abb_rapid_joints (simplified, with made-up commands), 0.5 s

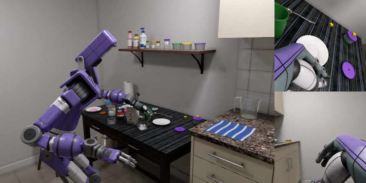R joints -28 23 32 129 -45 -29 128, 320 -489 151, 81 -13 -58, 24 -82 52, 35, tips 15 22 124, 24 72 125, 6 72 125, -10 40 66. L joints 40 59 -32 111 27 -45 133, 551 255 115, 54 -68 -49, -53 -73 42, 0, tips 15 -40 124, 24 -51 125, 5 -52 125, -10 -43 56. Torso joints 424. Base. Camera 249 -1396 710, 11 97 -23, 99 -12 -2
T_ROB_R: MoveAbsJ [-28.0,23.1,32.2,128.6,-45.3,-28.8,127.6], v10, fine, tool0;
T_ROB_R: g_MoveTo 35.5;
T_ROB_R: Set_thumb [15.2,21.5,124.1];
T_ROB_R: Set_index [23.8,72.0,125.4];
T_ROB_R: Set_middle [6.1,72.0,125.4];
T_ROB_R: Set_ring [-10.0,40.3,66.0];
T_ROB_L: MoveAbsJ [39.5,59.1,-31.6,111.5,26.9,-44.7,132.8], v10, fine, tool0;
T_ROB_L: g_MoveTo 0.0;
T_ROB_L: Set_thumb [15.3,-40.3,124.1];
T_ROB_L: Set_index [23.9,-51.4,125.3];
T_ROB_L: Set_middle [5.3,-52.1,124.6];
T_ROB_L: Set_ring [-9.8,-43.0,55.7];
Set_torso [424.2];
Set_base [0.0,0.0,0.0];

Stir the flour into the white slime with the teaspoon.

T_ROB_R: g_MoveTo 35.4;
T_ROB_R: Set_thumb [15.4,21.6,124.1];
T_ROB_R: Set_ring [-10.0,40.5,65.4];
T_ROB_L: MoveAbsJ [42.0,53.3,-32.8,111.0,23.8,-49.2,132.2], v80, fine, tool0;
T_ROB_L: Set_thumb [18.8,-60.9,115.3];
T_ROB_L: Set_index [20.7,-40.2,120.4];
T_ROB_L: Set_middle [5.1,-44.4,120.4];
T_ROB_L: Set_ring [-9.8,-43.0,55.6];
Set_base [0.1,0.0,0.0];
